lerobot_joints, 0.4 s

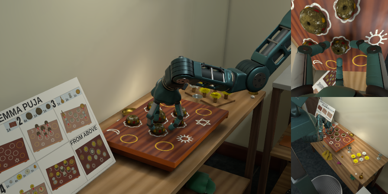R joints -56 39 70 -49 -103 -94, 452 369 100, 17 1 -99, -74 67 -12, 57, tips 0 -36 153, 33 19 152, -31 18 152. Torso joints 637. Base. Camera -166 1531 763, 46 -79 -40, -86 -51 3
{"j1.pos": -55.8, "j2.pos": 38.8, "j3.pos": 70.2, "j4.pos": -49.1, "j5.pos": -103.3, "j6.pos": -94.3, "grip.pos": 39, "thumb_x.pos": 0.0, "thumb_y.pos": -35.9, "thumb_z.pos": 152.8, "index_x.pos": 33.4, "index_y.pos": 19.3, "index_z.pos": 152.4, "middle_x.pos": -31.2, "middle_y.pos": 18.0, "middle_z.pos": 152.3, "t1.pos": 637.3, "forward.pos": 0.0, "left.pos": 0.0, "turn_left.pos": 0.0}

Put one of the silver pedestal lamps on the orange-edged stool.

{"j1.pos": -52.0, "j2.pos": 32.8, "j3.pos": 89.3, "j4.pos": -49.9, "j5.pos": -108.3, "j6.pos": -108.4, "grip.pos": 39, "thumb_x.pos": 0.0, "thumb_y.pos": -36.9, "thumb_z.pos": 152.3, "index_x.pos": 32.1, "index_y.pos": 18.5, "index_z.pos": 152.9, "middle_x.pos": -32.2, "middle_y.pos": 18.0, "middle_z.pos": 152.3, "t1.pos": 637.3, "forward.pos": 0.0, "left.pos": 0.0, "turn_left.pos": 0.0}
